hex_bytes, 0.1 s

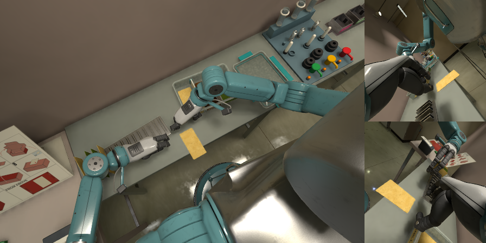R -20 718 243, 0 100 1, -89 1 -46, 35, tips 15 12 112, 16 82 112, 6 43 74. L -101 689 153, 45 85 27, -74 52 -42, 14, tips 15 -33 125, 21 -61 126, 4 -61 125. Base. Camera 786, -5 94 33, 100 5 0

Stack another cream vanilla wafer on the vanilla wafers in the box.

82D81A894800800800A1580080080080080080080080080079A8E678E74B7FA7F8DB0800800800800800800800800800800800800
